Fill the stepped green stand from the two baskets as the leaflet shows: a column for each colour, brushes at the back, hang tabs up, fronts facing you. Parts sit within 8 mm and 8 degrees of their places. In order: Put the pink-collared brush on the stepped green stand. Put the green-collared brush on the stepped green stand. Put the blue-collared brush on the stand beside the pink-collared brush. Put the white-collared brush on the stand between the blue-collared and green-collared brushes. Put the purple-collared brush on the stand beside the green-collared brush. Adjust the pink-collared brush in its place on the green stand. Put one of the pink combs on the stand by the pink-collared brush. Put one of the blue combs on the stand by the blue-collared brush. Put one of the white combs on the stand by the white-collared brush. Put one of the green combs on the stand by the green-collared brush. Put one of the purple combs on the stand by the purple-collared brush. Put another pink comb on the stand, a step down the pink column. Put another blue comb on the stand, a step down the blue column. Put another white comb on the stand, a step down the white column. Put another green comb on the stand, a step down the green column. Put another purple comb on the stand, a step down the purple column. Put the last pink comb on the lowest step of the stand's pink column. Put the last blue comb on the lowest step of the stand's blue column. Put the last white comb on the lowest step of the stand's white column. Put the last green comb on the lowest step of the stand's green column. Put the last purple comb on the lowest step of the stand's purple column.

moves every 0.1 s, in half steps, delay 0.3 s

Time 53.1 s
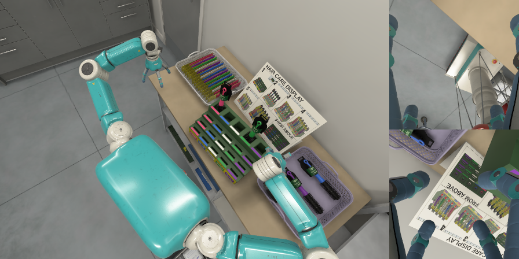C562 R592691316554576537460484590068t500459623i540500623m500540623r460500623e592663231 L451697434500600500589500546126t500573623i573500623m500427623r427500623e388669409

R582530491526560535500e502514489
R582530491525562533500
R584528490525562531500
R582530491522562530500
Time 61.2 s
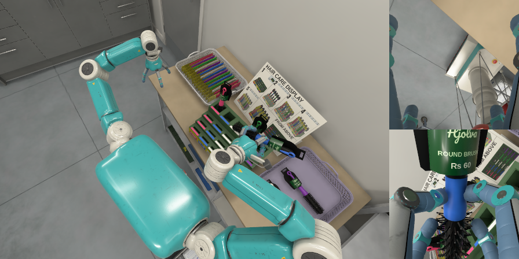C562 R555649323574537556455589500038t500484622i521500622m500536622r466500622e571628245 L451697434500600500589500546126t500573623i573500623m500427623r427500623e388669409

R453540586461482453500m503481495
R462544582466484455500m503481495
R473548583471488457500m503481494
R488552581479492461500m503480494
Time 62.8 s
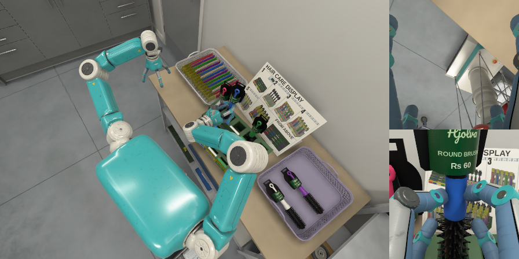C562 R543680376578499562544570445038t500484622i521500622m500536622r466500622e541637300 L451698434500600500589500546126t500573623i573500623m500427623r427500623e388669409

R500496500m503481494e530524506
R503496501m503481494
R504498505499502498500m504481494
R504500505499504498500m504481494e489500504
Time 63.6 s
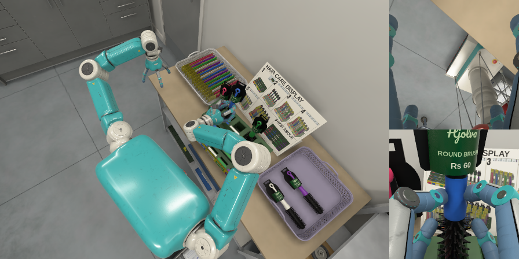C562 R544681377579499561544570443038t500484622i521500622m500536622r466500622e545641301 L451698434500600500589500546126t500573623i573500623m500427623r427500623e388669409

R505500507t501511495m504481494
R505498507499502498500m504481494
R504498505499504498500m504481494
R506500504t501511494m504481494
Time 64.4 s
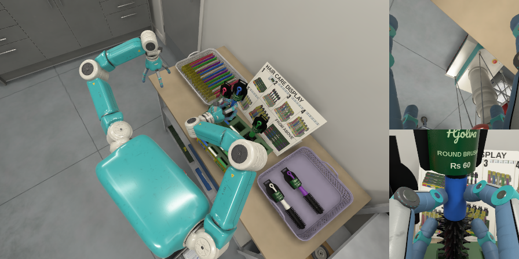C562 R547681380582498557543569441038t500484622i520500622m500535622r465500623e543643303 L451698434500600500589500546126t500573623i573500623m500427623r427500623e388669409

R499508498t501511495m504481494
R497508499m504481494
R497508499m504481494
R499508498m504481494
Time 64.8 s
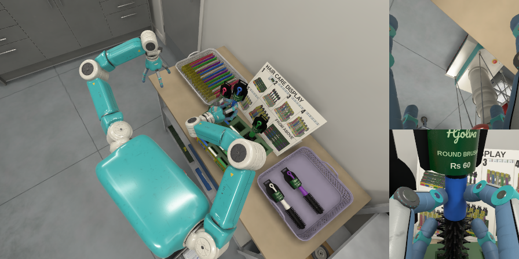C562 R548683380583498556542568440038t500484622i520500622m500535622r465500623e543644304 L451698434500600500589500546126t500573623i573500623m500427623r427500623e388669409

R499506498t501511495m504481495
R499504498t501511495m504481495
Rm504481494
Rm504481494
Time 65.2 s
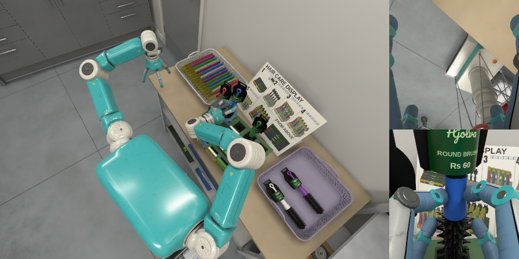C562 R548686380583498556542568441038t500484622i520500622m500535622r465500623e543646305 L451698434500600500589500546126t500573623i573500623m500427623r427500623e388669409

Rt501511494m504481494
Rt501511494m504481494
R498496501m504481494e510508503
Rt501511495m504481495r517499495e520518503
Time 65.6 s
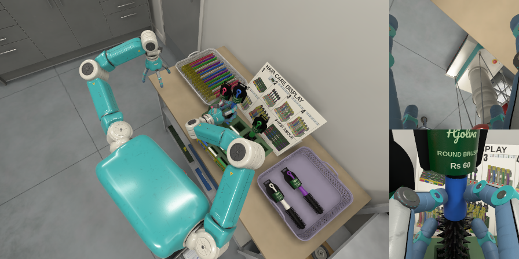C562 R548686380583498556542568441038t500484622i520500622m500535622r465500623e543646306 L451698434500600500589500546126t500573623i573500623m500427623r427500623e388669409

Rt501511495m504481494r517499495e527528505
R499512498t501511495m504481494r517499495
R499528498502500499500t501511495m504481495r517499495
R496542500t501511495m504481495r517499495e508540516
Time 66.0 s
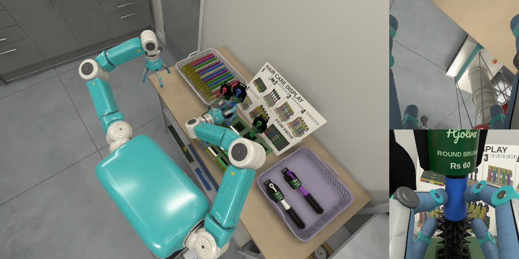C562 R547686381583498556542568440038t500484622i520500622m500535622r465500623e545648306 L451697434500600500589500546126t500573623i573500623m500427623r427500623e388668409

R497546499t501511495m504481495r517499495e515552518
R499542498t501511495m504481495r517499495e510546515
R499528498t501510495i482500491m503483495r515499496
R497514499t500504498i492500496m502492498r507500498
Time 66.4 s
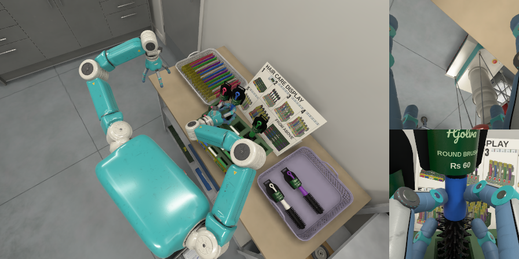C562 R547692381583497556543569441038t500484622i520500622m500535622r465500623e548655308 L451698434500600500589500546126t500573623i573500623m500427623r427500623e388669409

R497504499t500499500i501500500m500501500r499500500
R498504501t500498500i502500500m500502500r498500500
Rt500497500i503500500m500502500r497500500
R498504501496500501500t500496500i503500500m500503500r496500500
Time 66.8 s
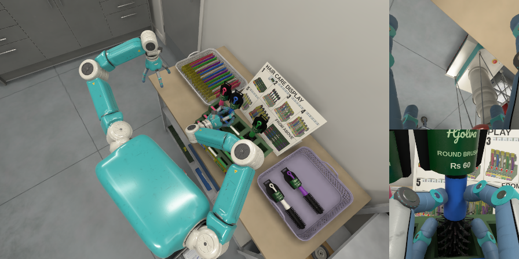C562 R547699381583497556542569441039t500484622i521500622m500536622r465500623e549661310 L451698434500600500589500546126t500573623i573500623m500427623r427500623e388669409

R498502501495500504500t500483500i512500500m500509500r489500499
R498502501495500504500t500476500i524500500m500520500r477500499
R497502499495498504500t500479500i520500500r474500498
R497502499493498505500i513500500m500509500r474500497
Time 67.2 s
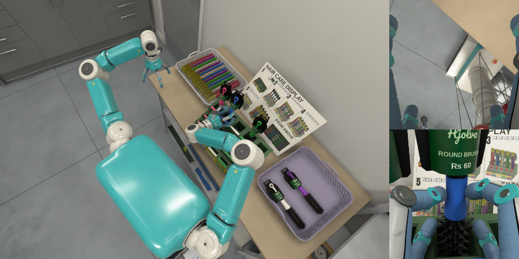C562 R548699381583498556542569441045t500480623i524500622m500539623r464500623e550661310 L451697434500600500589500546126t500573623i573500623m500427623r427500623e388669409

R498504501493500505500i504500500m500503500r481500496
R498504501493500505500r482500496
R497506499493498505500
R496506500m500499500r483500496
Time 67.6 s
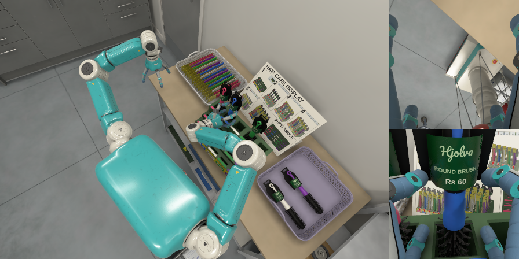C562 R548699381583503556539569439083t500457623i544500623m500554623r449500624e551660309 L451698434500600500589500546126t500573623i573500623m500427623r427500623e388669409

Rm500496500
R496506500496500500500m500494499
Rm500493500
Rm500493500
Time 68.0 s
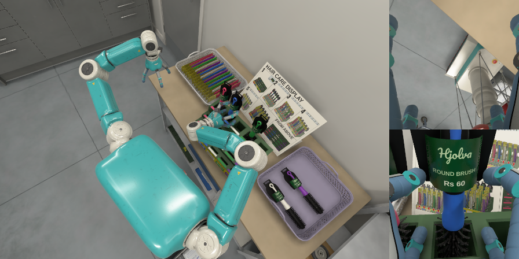C562 R548698381583507556537569438086t500456623i545500623m500555623r446500624e552660309 L451698434500600500589500546126t500573623i573500623m500427623r427500623e388669409

Rr485500495
hold
hold
R493506498
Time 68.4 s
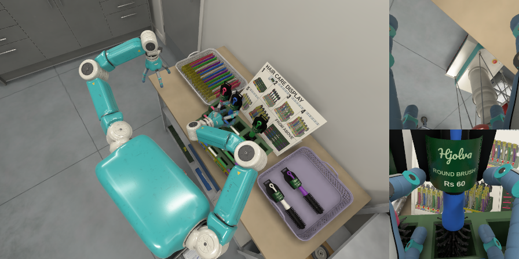C562 R548698381583507556536569437079t500456623i545500623m500548623r445500624e552660309 L451697434500600500589500546126t500573623i573500623m500427623r427500623e388669409

Rr484500496
hold
hold
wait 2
R481508490496494500500e492492501
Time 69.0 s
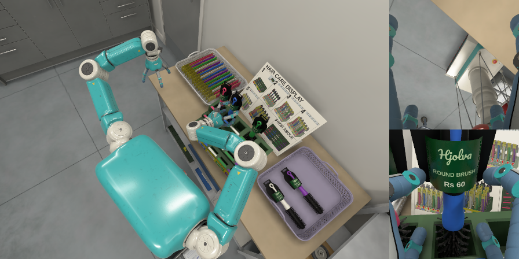C562 R548698381583507555536569438076t500456623i545500623m500545623r444500623e551660309 L451697434500600500589500546126t500573623i573500623m500427623r427500623e388669409

R463508475496490500500r486500497e480476499
R461488463489488517500e491440476
R471460455480484544500r487500497e530422442
R488438445491490561500r499500499e565436422
R500440432511504569500r512500502e578466422
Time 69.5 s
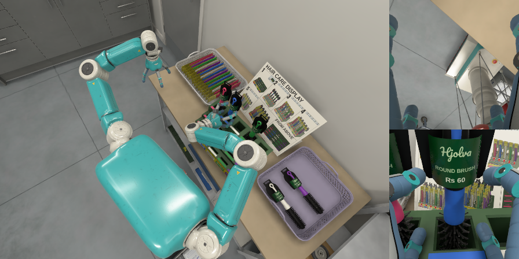C562 R545698379581507558538569439076t500456623i545500623m500545623r444500623e550657308 L451698434500600500589500546126t500573623i573500623m500427623r427500623e388669409

R510458430530520563500r516500502
R519476431545536552500r515500502e539490456
R523488431551544545500r512500501e512468459
R523490431555546544500r509500500e500454455
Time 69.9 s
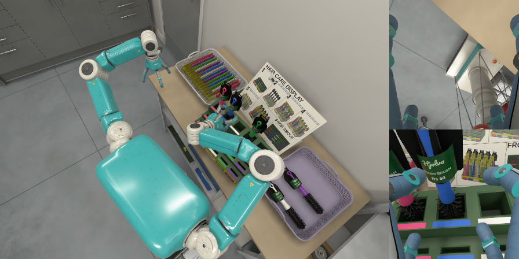C562 R541689367568539562511578439076t500456623i545500623m500545623r436500621e560645294 L451697434500600500589500546126t500573623i573500623m500427623r427500623e388669409

R525490431555546545500r506500500e501458452
R530494431554546546500r503500500e511470449
R532496432551546551500e530492448
R534500432547546557500e549512441
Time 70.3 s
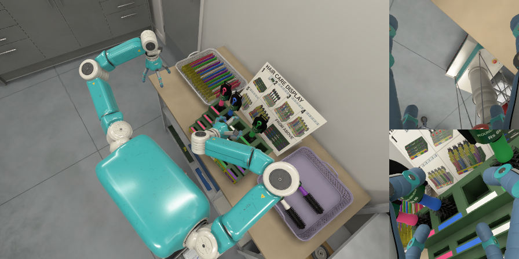C562 R546686353570542558467591474076t500455623i545500623m500545623r452500623e565639284 L451697434500600500589500546126t500573623i573500623m500427623r427500623e388669409

R539504432540546562500e555522430
R542510435533546565500
R543512437525548567500
R543512437521552569500
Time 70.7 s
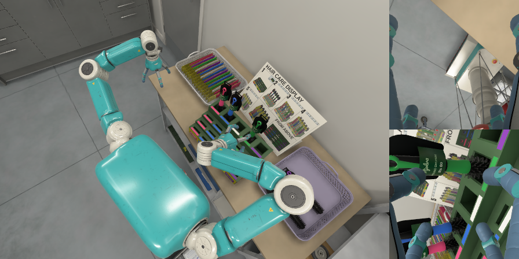C562 R553686338571549550434571524076t500455623i545500623m500545623r455500623e571637272 L451697434500600500589500546126t500573623i573500623m500427623r427500623e388668409

R543514437518556566500
R545514438512558562500
R546514440509562559500
R546514440506568557500
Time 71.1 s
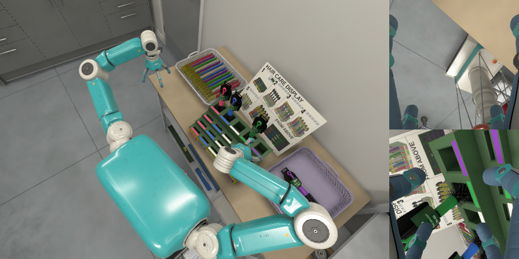C562 R562689323558572539426526562076t500455623i545500623m500545623r455500623e583643253 L451698434500600500589500546126t500573623i573500623m500427623r427500623e388669409

R549514441506572551500
R552514444503576544500
R556516449503578537500
R560516454505582530500
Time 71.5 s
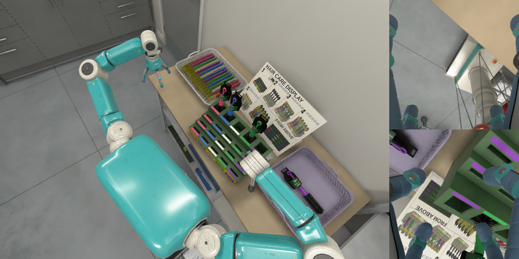C562 R571693310535590524459492591076t500455623i545500623m500545623r455500623e587651234 L451698434500600500589500546126t500573623i573500623m500427623r427500623e388669409

R560514456505584526500
R562514460506586521500
R565514463506586515500
R565514463505586513500
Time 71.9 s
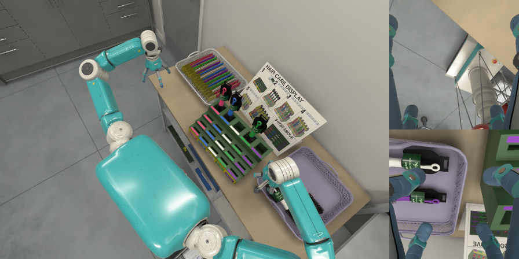C562 R583697299518598512521484597076t500455623i545500623m500545623r455500623e587656221 L451698434500600500589500546126t500573623i573500623m500427623r427500623e388669409

R565514463503588514500
R565514463502588512500e494504483
R561522464500584511500
R555530469500580511500
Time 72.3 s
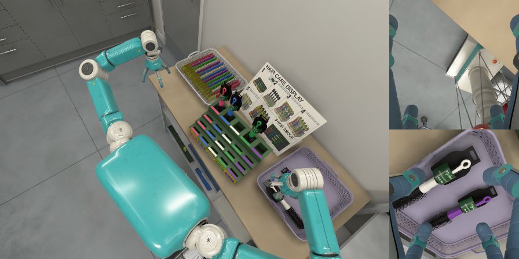C562 R597701290510599508576487563076t500455623i545500623m500545623r455500623e586660214 L451698434500600500589500546126t500573623i573500623m500427623r427500623e388669409

R542552476497568510500
R526572484496552508500
R511572494498532505500
R502556499499518503500
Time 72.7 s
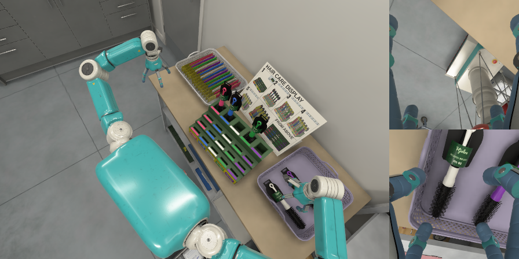C562 R610706282504600503600496505076t500455623i545500623m500545623r455500623e585661212 L451698434500600500589500546126t500573623i573500623m500427623r427500623e388669409

R497532499498510501500
R497512499
hold
hold
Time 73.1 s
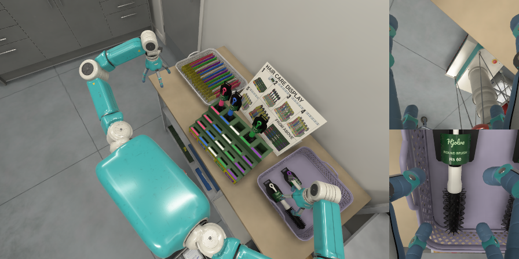C562 R614721280500600501597500477076t500455623i545500623m500545623r455500623e587665212 L451698434500600500589500546126t500573623i573500623m500427623r427500623e388669409

R504512494500498500500
R509530490
R511546489500498500500
R507552491
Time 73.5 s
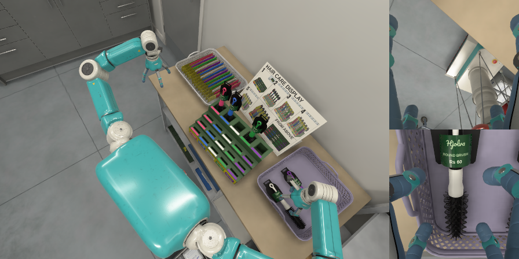C562 R613723280500600500597500475076t500455623i545500623m500545623r455500623e587665212 L451698434500600500589500546126t500573623i573500623m500427623r427500623e388669409

R502548495502498499500
R499538498t500504500i496500500m500496500r504500500
R500530500t500505500i495500500m500495500r505500500e504504505
R500522500t500505500i495500500m500495500r505500500e503498507
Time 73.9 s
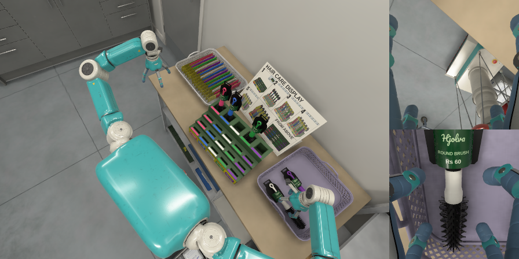C562 R616732278500600500597500477076t500455623i545500623m500545623r455500623e588668212 L451698434500600500589500546126t500573623i573500623m500427623r427500623e388669409

R500510500t500505500i495500500m500495500r505500500e501500504
R499502498t500505500i495500500m500495500r505500500
Rt500505500i495500500m500495500r505500500
Rt500505500i495500500m500495500r505500500
